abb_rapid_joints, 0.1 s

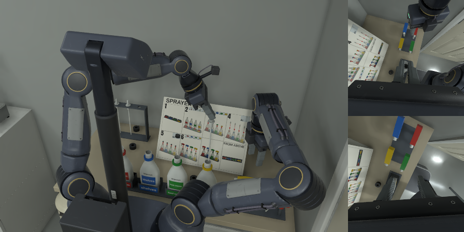R joints -72 -34 -58 109 -47 97 79, 299 -378 1138, 0 0 -100, -89 -46 0, 52. L joints -45 31 22 74 -12 66 -14, 323 -210 1275, 8 -49 -87, -99 -17 0, 8. Torso joints 571. Base. Camera -577 -304 1891, 80 20 -57, 24 -97 -1
T_ROB_R: MoveAbsJ [-71.5,-33.8,-58.2,108.5,-47.5,96.7,79.0], vmax, fine, tool0;
T_ROB_R: g_MoveTo 52.1;
T_ROB_L: MoveAbsJ [-44.9,30.5,21.9,74.2,-11.7,66.5,-14.4], vmax, fine, tool0;
T_ROB_L: g_MoveTo 7.5;
Set_torso [571.1];
Set_base [0.0,0.0,0.0];

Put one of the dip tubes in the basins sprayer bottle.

T_ROB_L: MoveAbsJ [-44.1,30.4,21.7,77.6,-11.8,63.3,-14.5], vmax, fine, tool0;
T_ROB_L: g_MoveTo 0.0;
Set_base [0.1,0.1,0.0];
